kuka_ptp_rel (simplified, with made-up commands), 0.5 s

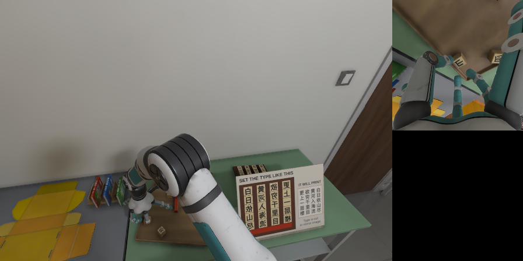R joints -33 44 97 0 39 -130, 529 308 65, 0 0 -100, -96 29 0, 39, tips 0 -27 146, 112 -36 129, 16 23 147, -16 22 147, -112 -37 129. Torso joints 693. Base. Camera 29 172 876, 80 -16 -58, -20 -98 0

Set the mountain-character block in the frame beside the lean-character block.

PTP_REL {A1 -0.04, A2 0.41, A3 -0.25, A4 -0.29, A5 0.07, A6 0.10}
